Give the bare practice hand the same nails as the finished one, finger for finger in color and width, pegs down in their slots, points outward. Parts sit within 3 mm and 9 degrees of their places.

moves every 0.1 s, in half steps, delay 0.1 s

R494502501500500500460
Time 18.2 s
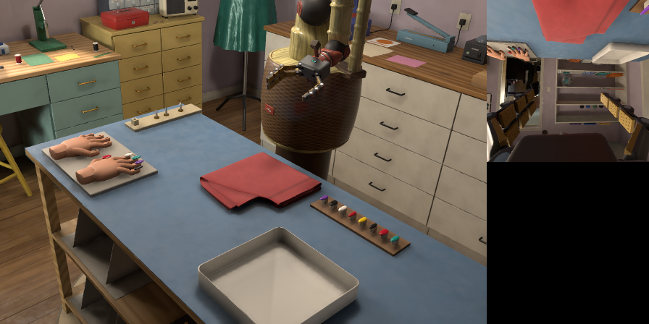C529 R539645616433529432572506431132e577523677

R501504491501500498460
R509508480502500497460
R523512460506500492500
R538516439509500487460
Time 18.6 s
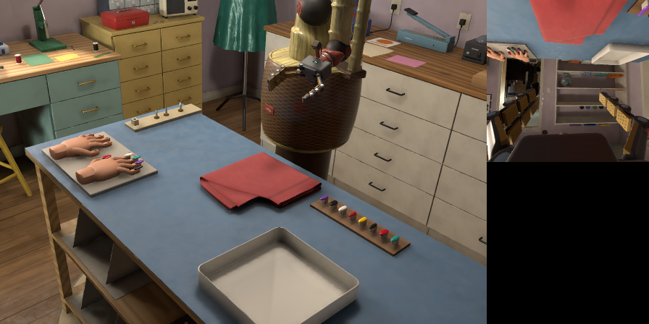C529 R540645614433531432572506431125e577523676

R552520424514500480460
R560524412519500477460
R562524409522502472460
R562524409524502470460
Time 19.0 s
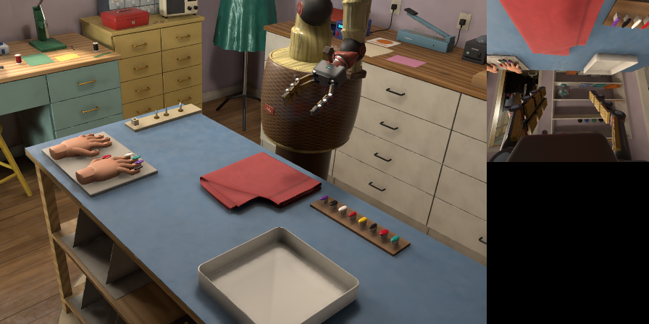C529 R552649598437546437572504431089e580521674

R561522414525502469460
R558524418525502469460
R557522420525502469460
R556522422525502469467
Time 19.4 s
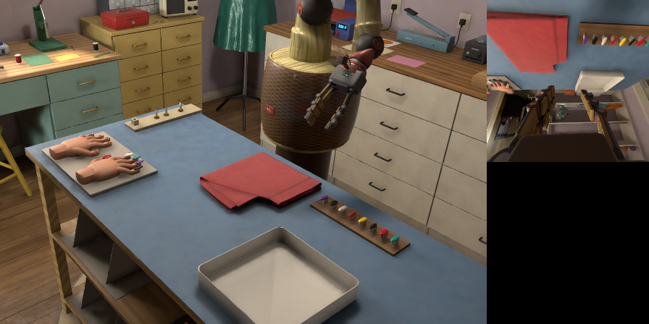C529 R565654580448568449570501429053e582519667

R556520422525502469500
R553520422526502470500
R553520422526502470500
R553522422526504470500
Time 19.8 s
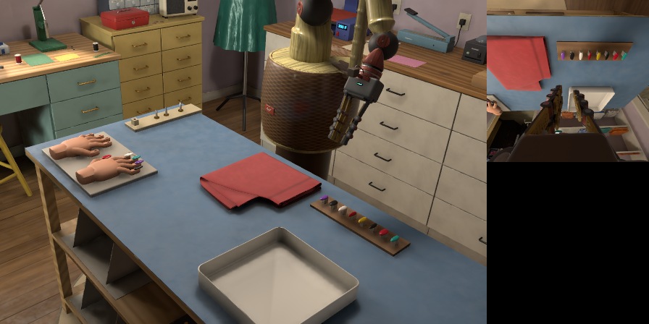C529 R577658564463586464569499427024e582521655

R556522422526504470500
R558522418526504470500
R560522420525504471500
R557524423524504473500
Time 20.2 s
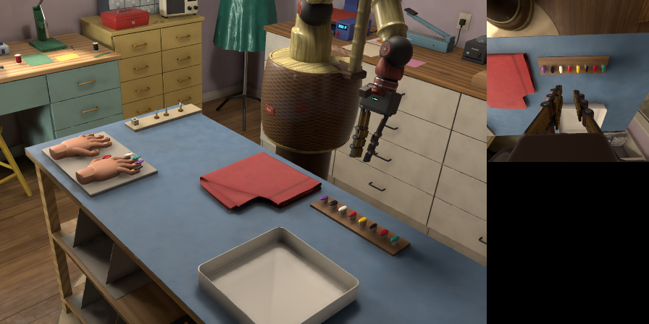C529 R590662546481597482566499425024e582530640

R551522431521502478500
R544518438516502482500
R534516448512502486500
R527514458510502490500
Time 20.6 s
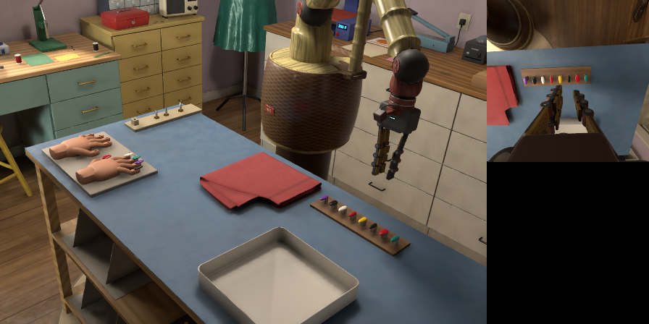C529 R601665532495600495565499424024e583548626

R519512469506502492500
R513508475503502495500
R506506485
hold
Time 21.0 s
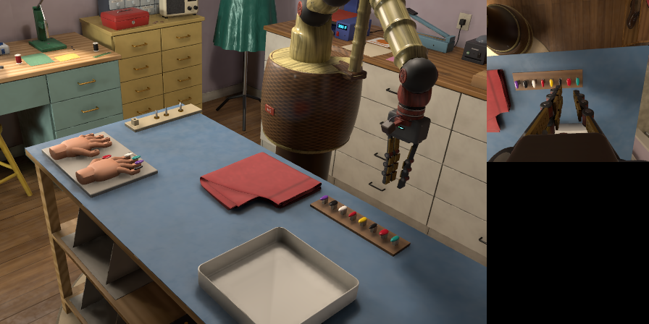C529 R606667525500600500564500423024e584559620

hold
R496502502
hold
hold
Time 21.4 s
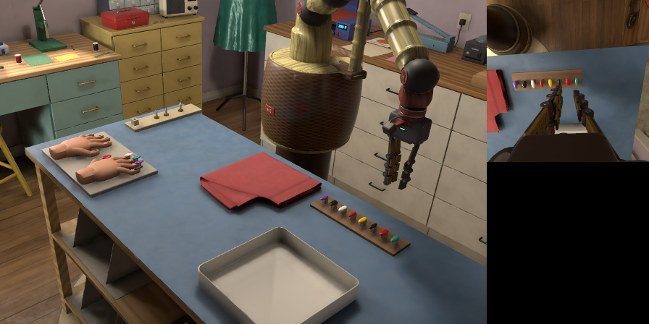C529 R606667525500600500564500423024e585561619

hold
R494504501
hold
R494504501
hold
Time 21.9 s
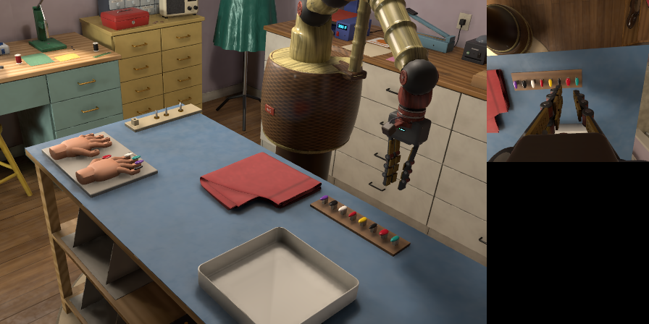C529 R606667525500600500564500423024e584561619

hold
R497504500
R497516500e519514504
R497532500e519532504
R496550502e520546502
R497558500e520548502
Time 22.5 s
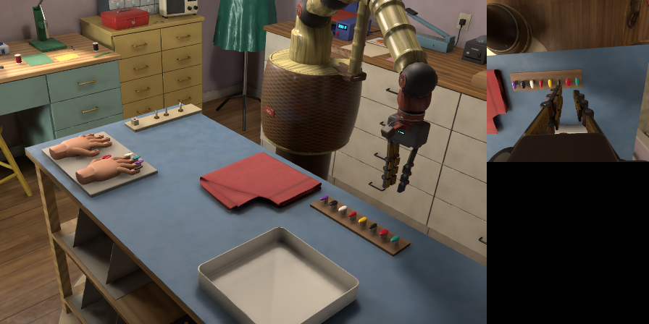C529 R606670525500600500564500423024e584564619

R497552500e520544502
R497546500e520542502
R498538499e519538504
R497538500e519538504
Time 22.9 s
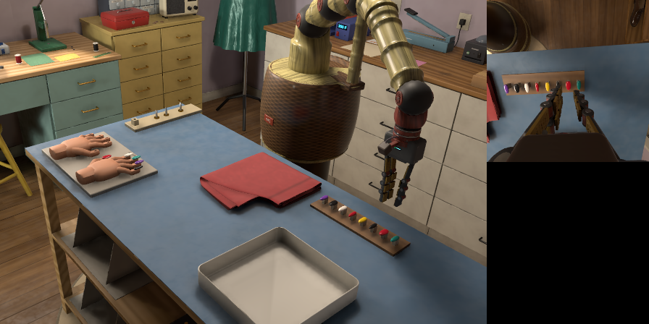C529 R606681525500600500564500423024e585574619

R497542500e519540504
R497544500e519542504
R497540500e519540504
R497526500e518530506
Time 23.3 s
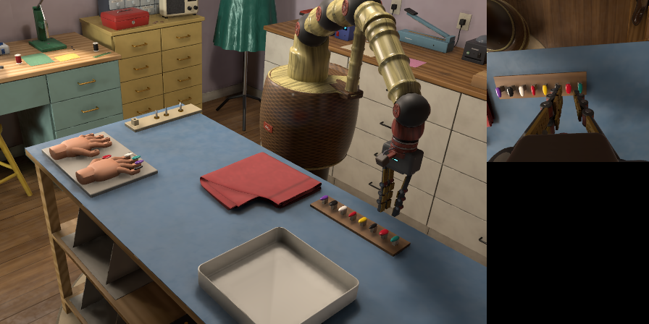C529 R606689525500600500564500423024e585582619

hold
R497500500
hold
hold
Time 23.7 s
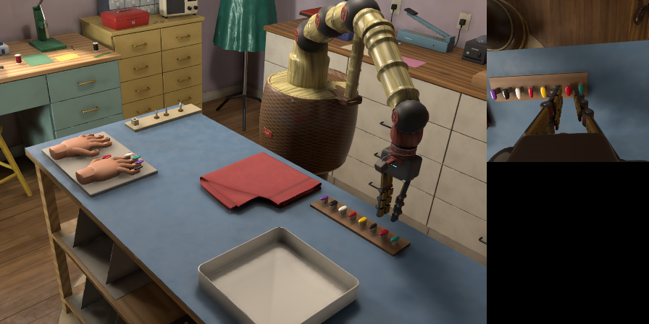C529 R606692525500600500564500423024e585586619

hold
hold
hold
hold
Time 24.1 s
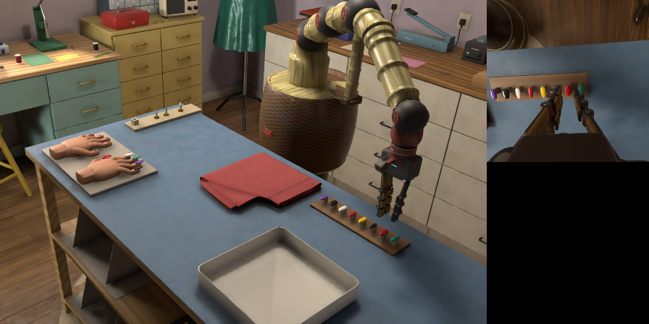C529 R606692525500600500564500423024e585586619

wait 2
R494512498500498500500
R492522497
R492534494501498498500
R495538494
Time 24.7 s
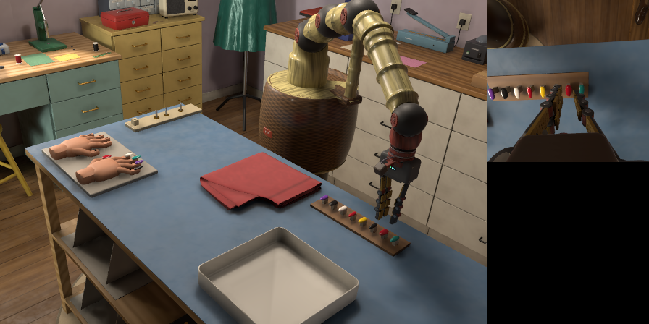C529 R605695524500600500564500424024e585587619

R495538497500498500500
R496536499
R497528500
R497522500
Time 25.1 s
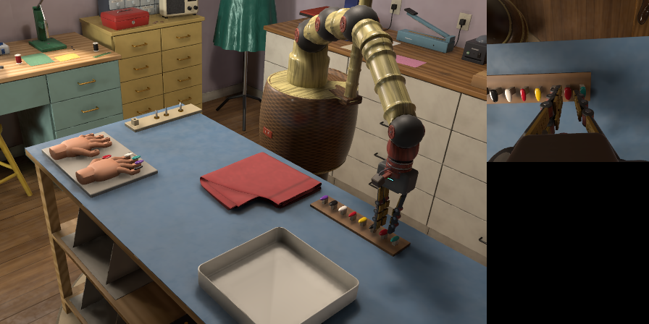C529 R605702523500600500565500424024e584592617

R497516500
R497510500
R497506500
R497504500498500499488
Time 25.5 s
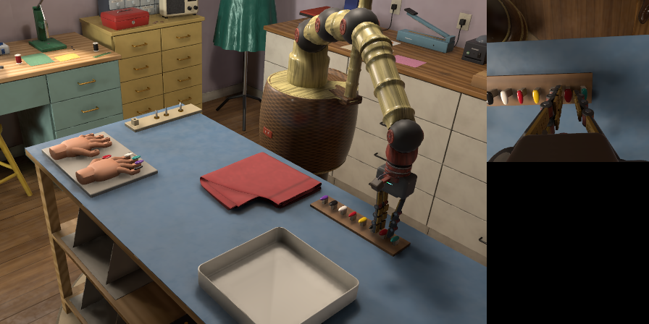C529 R605705523500600500565500424024e585594616

R497502500
hold
hold
hold
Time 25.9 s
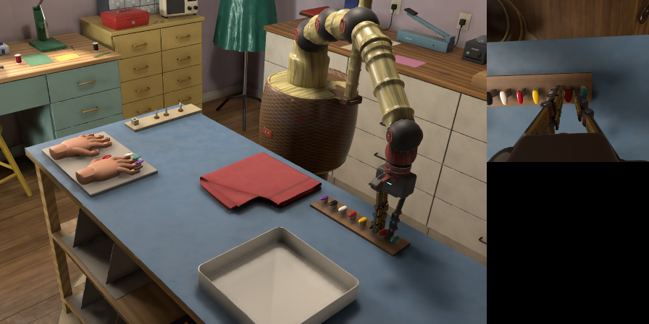C529 R605705523500600499565500424024e584593616

hold
hold
hold
R497502500500500500493
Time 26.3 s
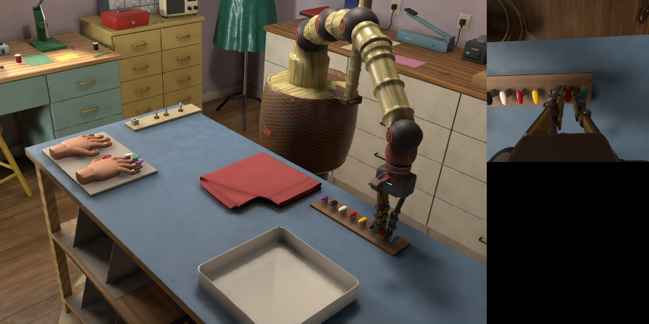C529 R605705523500600499565500424017e584594616

hold
hold
R497494500
R497484500
R497472500498500499500
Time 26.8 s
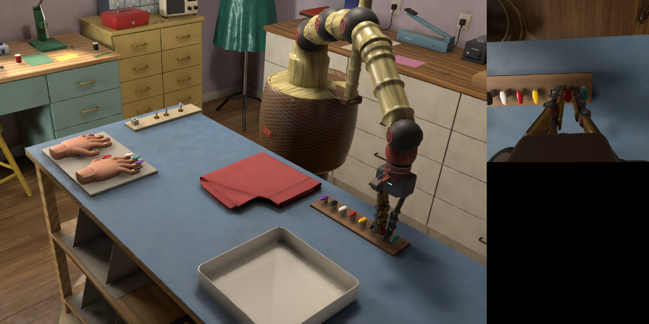C529 R605704523500600500565500424016e584593616

R496462502494500498500
R489450502482502497500
R478440507469504495500
R460440515462508495500
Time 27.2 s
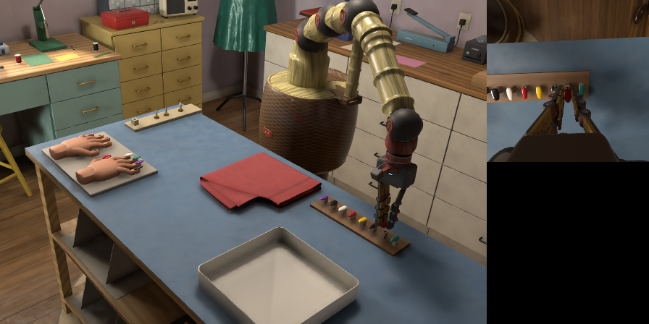C529 R604697523501600494565495424016e584584620

R443450526460512494500
R421464535463520493500
R405476540466528493500
R396486546475536490500
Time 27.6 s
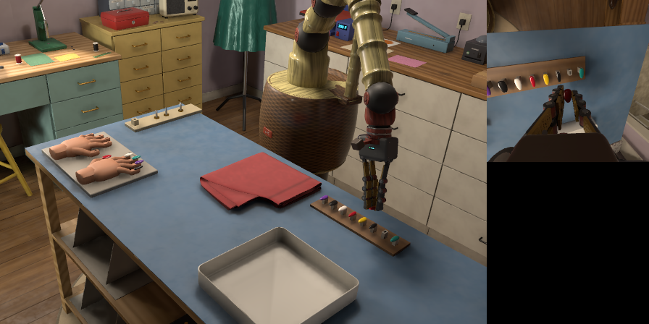C529 R593686528503594466557471423016e577562634

R392494548486542488500
R386498549498544486500
R386502549502546487500
R385502551502546487500
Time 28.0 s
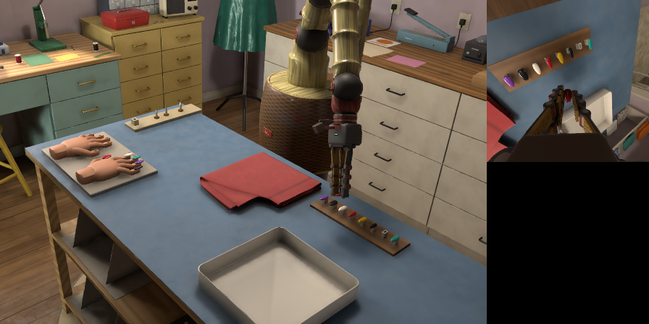C529 R572684538498589454532457416016e568552643

R384502553502544487500
R383500551502544487500
R383502551502546487500
R383502551501546488500
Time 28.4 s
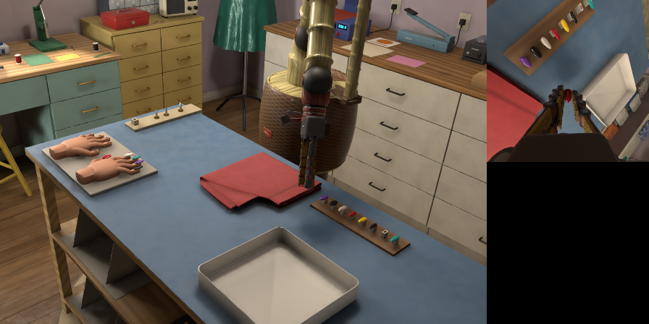C529 R549684549493589456499456410016e558548648

R384502550500544490500
R384500550498544489500
R384502553498544489500
R383500551498544489500
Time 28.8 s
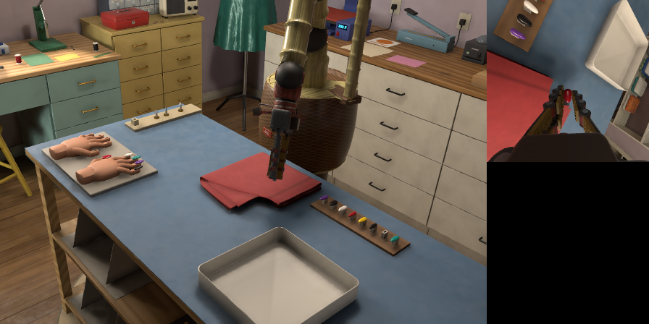C529 R527684559487590458467456417016e549546653

R383500551498544489500
R383500551497544490500
R383500554495544489500
R383502554495544489500
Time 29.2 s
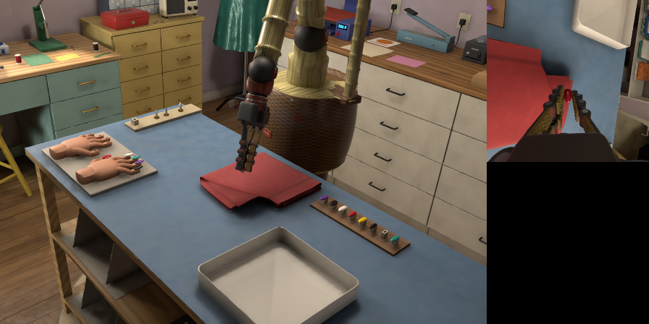C529 R505684570481590461439458433016e540545658

R381500553495546489500
R383502551494546491500
R384500553494546491500
R386502554493546490500
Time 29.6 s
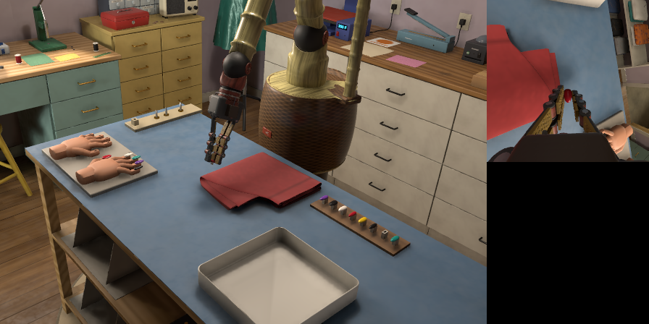C529 R482684581476590464418461458016e531546662

R383500554491544491500
R383502554491544491500
R386502554491546491500
R386504554490546493500
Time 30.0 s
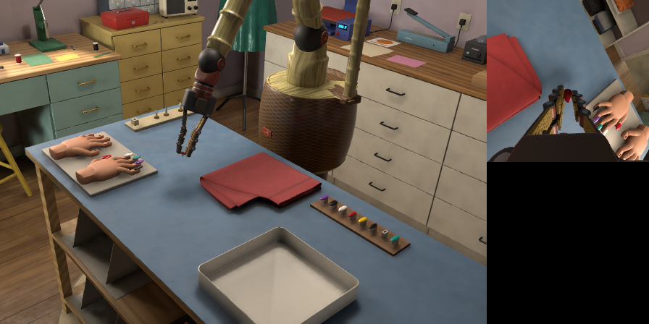C529 R460684592471590466407466488016e521548667

R387502552490544493500
R386502554490544493500
R386502554487546494500
R386502554487546494500
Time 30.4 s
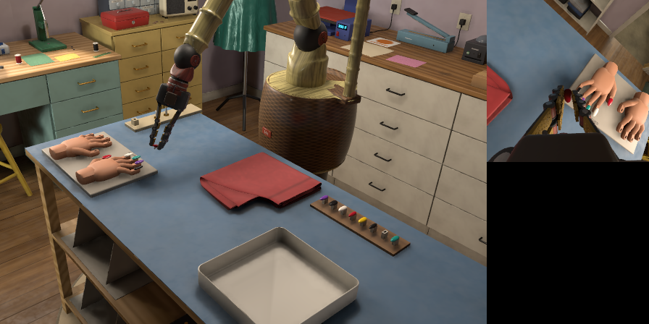C529 R438684602467589470406472521016e511552670

R387502552487544494500
R385502551487544494500
R387504552489544492500
R389508553497542483500
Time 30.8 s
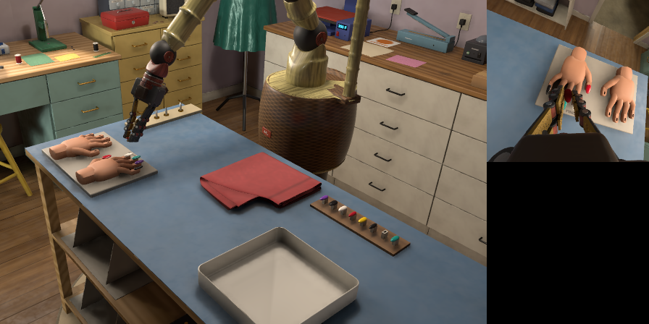C529 R415684613462589473416480551016e501557674

R393512551505538476500
R402518545512530469500
R416526539516522467500
R432534530517514466500
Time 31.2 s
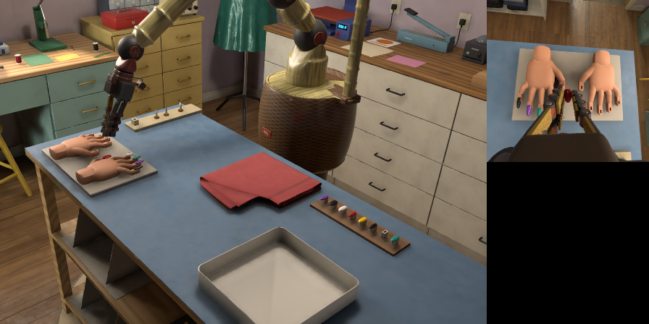C529 R394686624472594484431492572016e487569676

R447538523516508467500
R468528514509504480500
hold
R497500498502500501500
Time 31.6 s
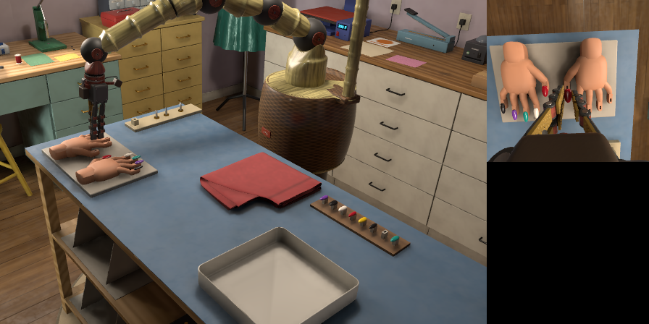C529 R383692629492600495435499576016e473591674

R500500497
hold
R493510495500500497500
R490524497504500491500
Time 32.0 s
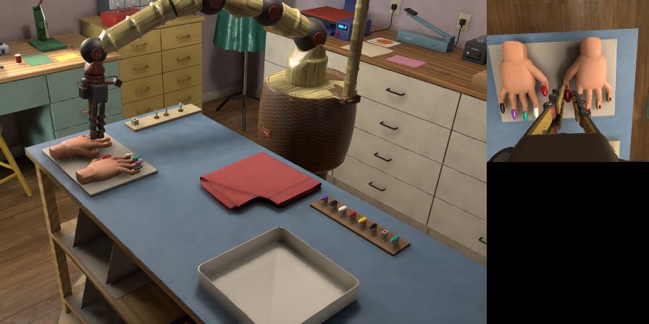C529 R384691629492600496435498576016e473591674

R487536501506500485500
R487540501506500487500
R488530499
R494514498
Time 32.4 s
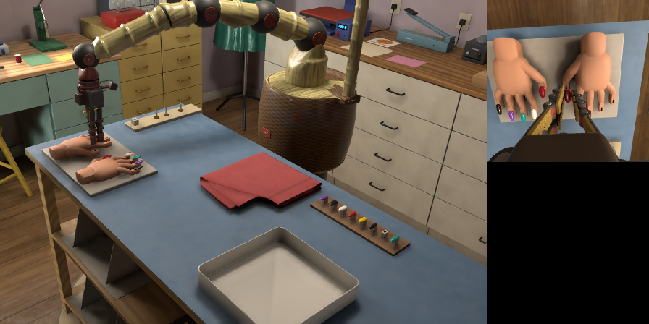C529 R383696629499600499435500576016e470602672

hold
hold
hold
hold
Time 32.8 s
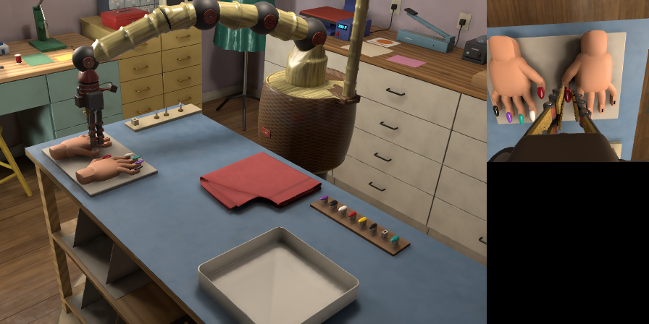C529 R383697630499600500435500576016e469603672

R492506497
hold
hold
hold
hold
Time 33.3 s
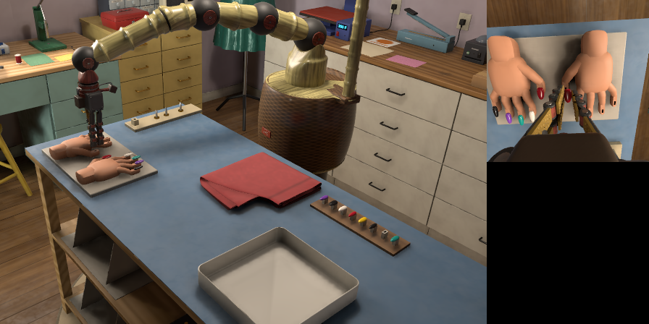C529 R383698629499600500435500576016e469603672

R495506497
R495510497
R496512495501498498500
R496514495
R495514494
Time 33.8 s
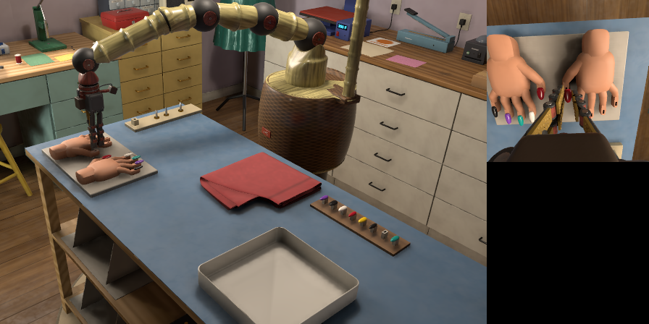C529 R383699629500600500435500576016e469604672

R493514495
R495512497
R495512497500498497500
R495512497
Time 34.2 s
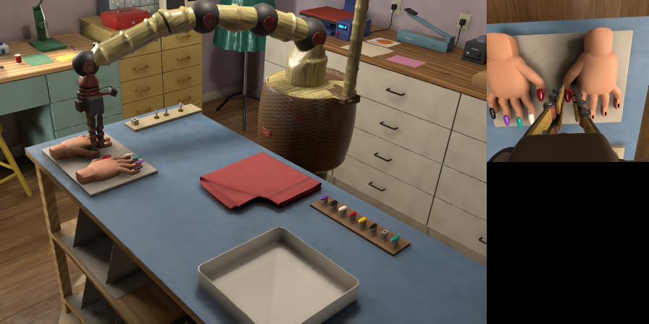C529 R383701629500600500434500576016e469605671

R493514495
R492512497
R494514498
R494514498
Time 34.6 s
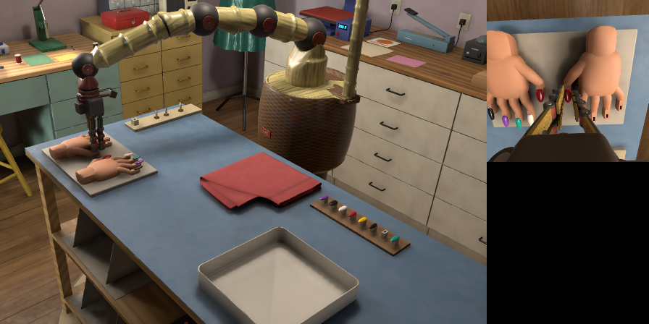C529 R383703629501600500434501575016e469607671

R492514497
hold
hold
R494508498500502500510
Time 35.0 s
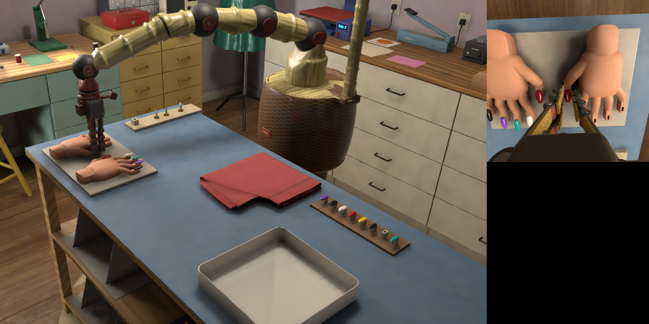C529 R383704629501600500434501575016e469608671

R494508498500500500507
hold
hold
hold
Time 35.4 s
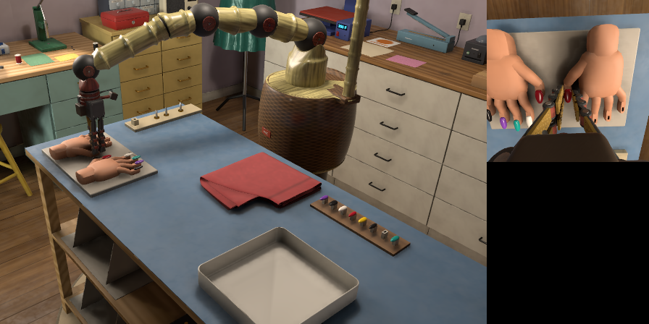C529 R384704629501600500434501575021e469608671

hold
R494500498
R494494498
R492484497
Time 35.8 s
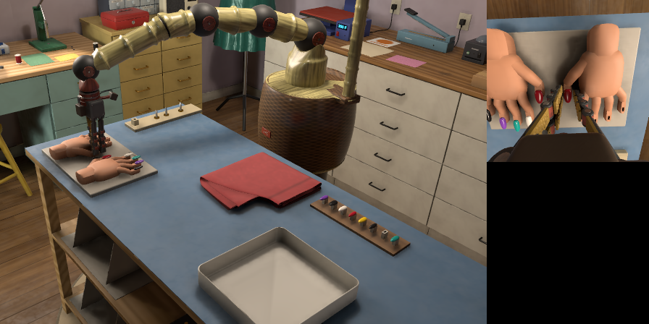C529 R384704629501600500434501575023e469608671

R495466497497500508500
R498454496493500517500
R511444491487496525500
R525446486485492531500
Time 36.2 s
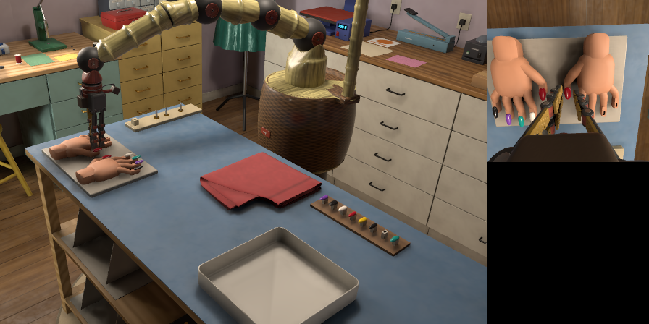C529 R384697628493600496434498575024e471597672

R542450478485488536500
R557460472485482536500
R579472465487470535500
R593482458494460533500
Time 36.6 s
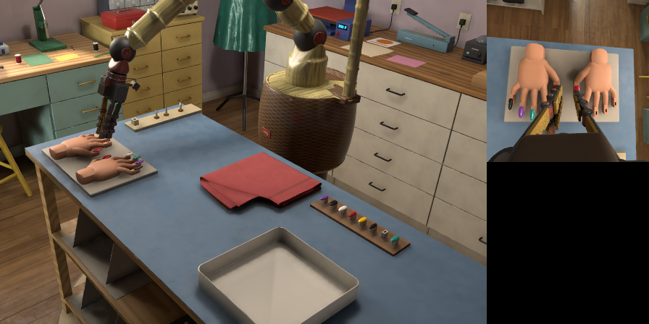C529 R394687624469594483428489568024e485571676

R603492455504454525500
R606498455511450515500
R607502453515450510500
R606504455515450506500
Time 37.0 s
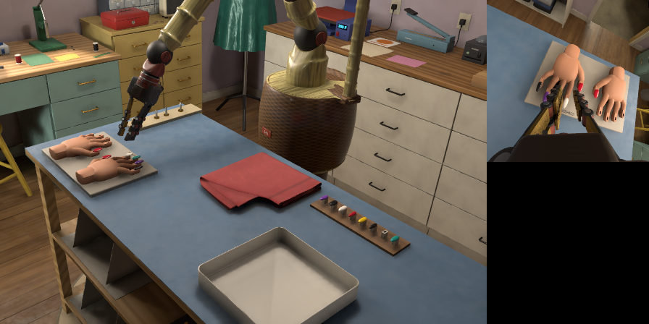C529 R416684615461588474413473541024e501557675

R607504456515450506500
R607504456515450506500
R608504454514450508500
R608502454514450508500
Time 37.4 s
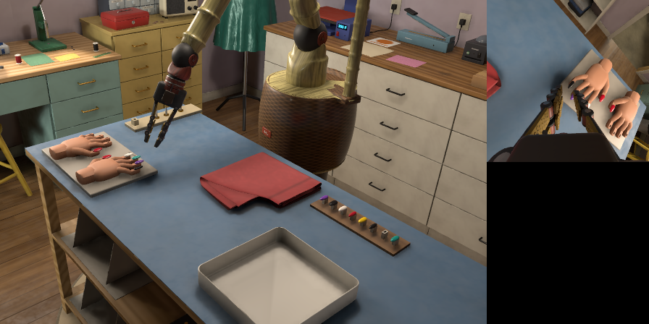C529 R439684606465589471406465505024e512551672

R607502456513448506500
R607504456513448506500
R604504456511450508500
R606502455510450510500
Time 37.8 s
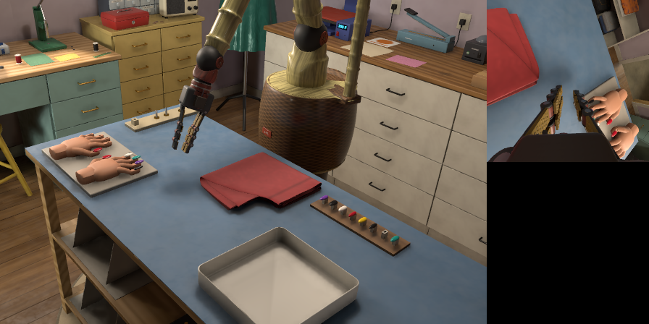C529 R462684597470590468414460468024e522547670

R606502455510448510500
R606502455510448510500
R606502455509450509500
R606502455509450509500
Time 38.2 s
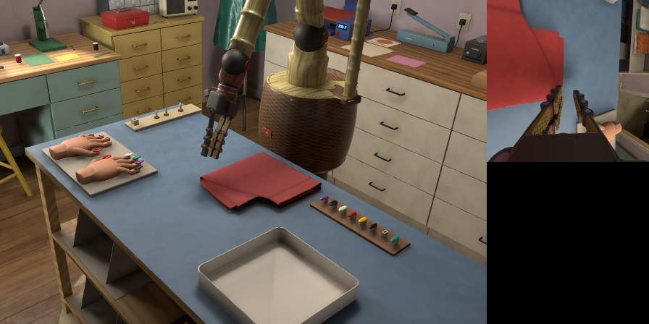C529 R485684588474590465435457438024e532545667

R606500455507448510500
R606500455507448510500
R606500455506448509500
R604500454506448509500
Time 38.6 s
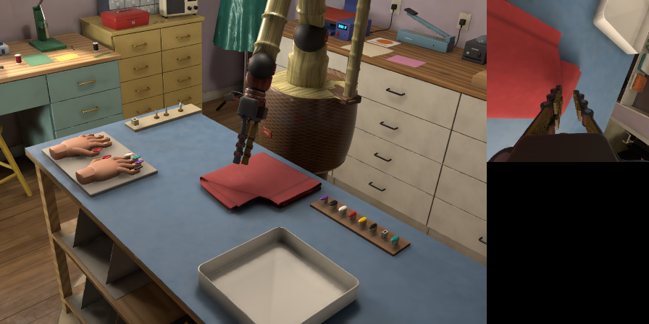C529 R508684579480590462465457417024e541543663

R606500455505448511500
R606500455505448511500
R606502455505448511500
R607502453502448511500
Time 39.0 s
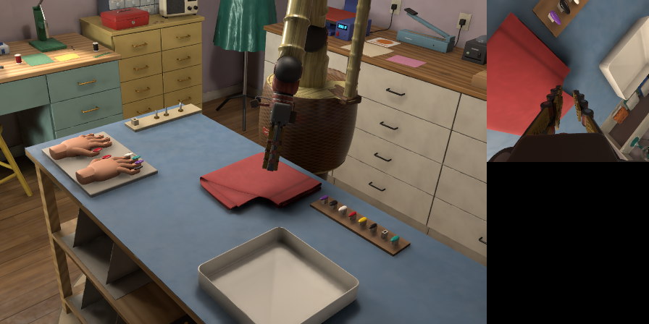C529 R531684570486590460501459409024e551543660

R607500453502448511500
R606500455505448511500
R607506456510450510500
R607510456518450506500
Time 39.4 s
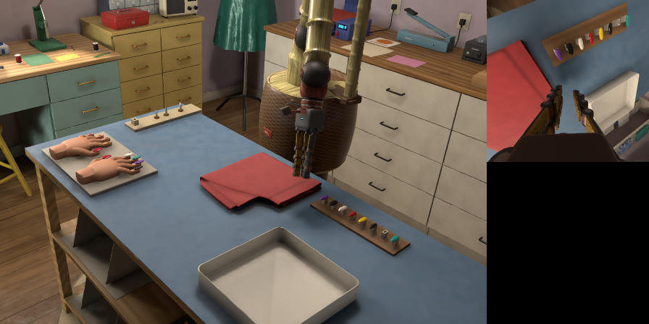C529 R554684561492591459537464414024e560544655

R599518460528458502500
R587524464534468500500
R571536472537478499500
R555544478534486500500
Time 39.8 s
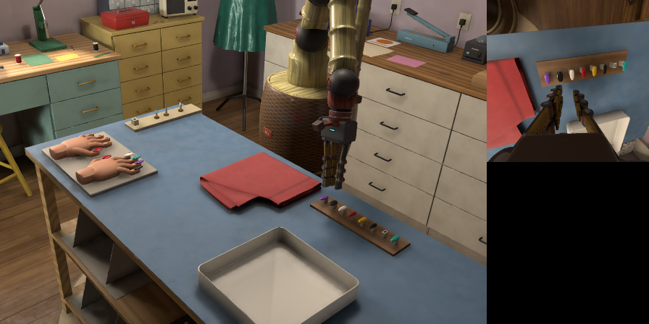C529 R575688553499597477561482422024e568550645

R533548489532492500500
R513546495526498499500
R504534498516500499500
R500526500
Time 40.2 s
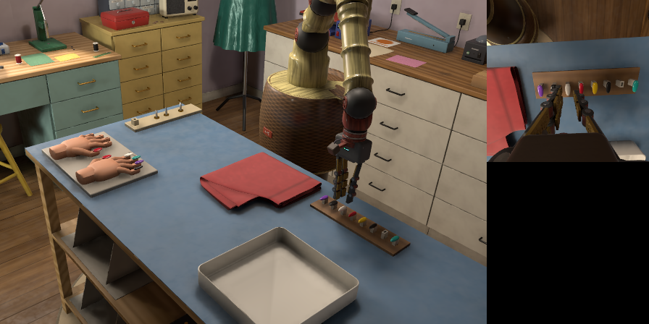C529 R581697551499600498564499423024e572563633

R497514500
R497506500
hold
hold
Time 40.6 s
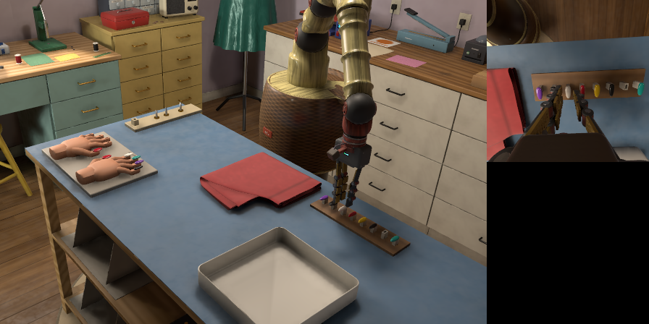C529 R581699551499600499564500423024e572566631

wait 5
R497508500501498498500
R497516500
R497522500
R497522500
